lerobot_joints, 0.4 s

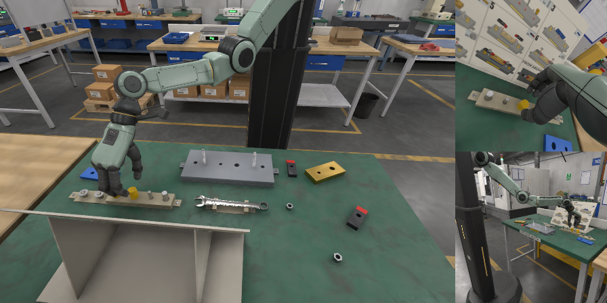R joints 59 40 52 22 -62 -39, 528 -575 929, 0 0 -100, 91 -42 0, 44, tips 19 25 149, 31 87 150, 8 88 150, -13 48 80. Torso joints 754. Base. Camera 957 -335 1367, -78 6 -62, 8 100 0
{"j1.pos": 58.8, "j2.pos": 40.2, "j3.pos": 52.0, "j4.pos": 22.3, "j5.pos": -62.3, "j6.pos": -39.1, "grip.pos": 38, "thumb_x.pos": 19.4, "thumb_y.pos": 24.8, "thumb_z.pos": 148.9, "index_x.pos": 30.6, "index_y.pos": 87.4, "index_z.pos": 149.7, "middle_x.pos": 7.8, "middle_y.pos": 87.7, "middle_z.pos": 150.1, "ring_x.pos": -13.5, "ring_y.pos": 48.2, "ring_z.pos": 79.7, "t1.pos": 754.1, "forward.pos": 0.0, "left.pos": 0.0, "turn_left.pos": 0.0}

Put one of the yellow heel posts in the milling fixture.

{"j1.pos": 58.8, "j2.pos": 40.9, "j3.pos": 47.3, "j4.pos": 23.2, "j5.pos": -58.5, "j6.pos": -41.0, "grip.pos": 26, "thumb_x.pos": 19.5, "thumb_y.pos": 33.3, "thumb_z.pos": 148.9, "index_x.pos": 30.5, "index_y.pos": 81.3, "index_z.pos": 149.7, "middle_x.pos": 7.8, "middle_y.pos": 79.8, "middle_z.pos": 150.1, "ring_x.pos": -13.5, "ring_y.pos": 48.2, "ring_z.pos": 79.8, "t1.pos": 754.1, "forward.pos": 0.1, "left.pos": 0.0, "turn_left.pos": 0.0}
